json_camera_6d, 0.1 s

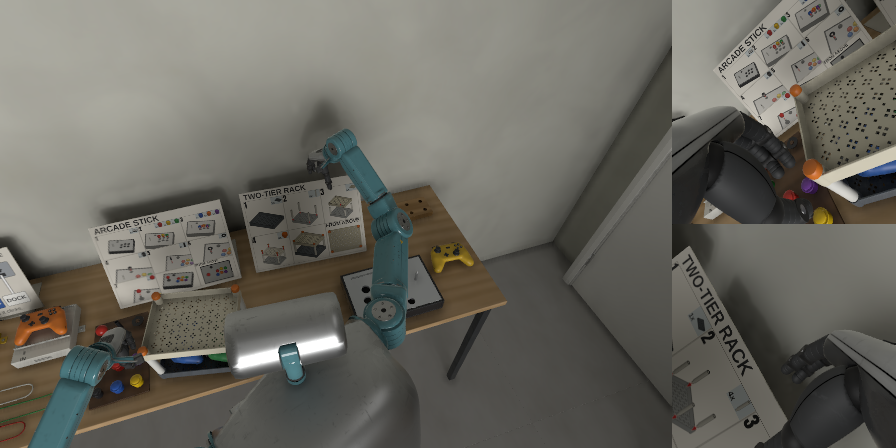R -53 -155 1326, 3 66 75, -60 -59 54, 90, tips 15 -5 125, 21 99 126, 4 99 125. L -525 336 1011, 4 65 76, 40 68 -61, 34, tips 15 -22 124, 21 -71 125, 4 -71 125. Base. Camera 1207, -3 -66 -75
{"right": {"position": [-0.053, -0.155, 1.326], "rotation": [-0.797, 0.469, -0.381, -0.603, -0.585, 0.542], "gripper": 0.090, "thumb": [0.015, -0.005, 0.125], "index": [0.021, 0.099, 0.126], "middle": [0.004, 0.099, 0.125]}, "left": {"position": [-0.525, 0.336, 1.011], "rotation": [0.916, -0.323, 0.237, 0.399, 0.684, -0.610], "gripper": 0.034, "thumb": [0.015, -0.022, 0.124], "index": [0.021, -0.071, 0.125], "middle": [0.004, -0.071, 0.125]}, "base": [0.000, 0.000, 0.000]}

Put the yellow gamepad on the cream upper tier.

{"right": {"position": [-0.054, -0.155, 1.325], "rotation": [-0.796, 0.470, -0.381, -0.604, -0.585, 0.541], "gripper": 0.090, "thumb": [0.015, -0.006, 0.125], "index": [0.021, 0.099, 0.126], "middle": [0.004, 0.100, 0.125]}, "left": {"position": [-0.525, 0.337, 1.011], "rotation": [0.916, -0.323, 0.238, 0.400, 0.685, -0.609], "gripper": 0.034, "thumb": [0.015, -0.022, 0.124], "index": [0.022, -0.071, 0.125], "middle": [0.004, -0.071, 0.125]}, "base": [-0.026, -0.011, -0.088]}
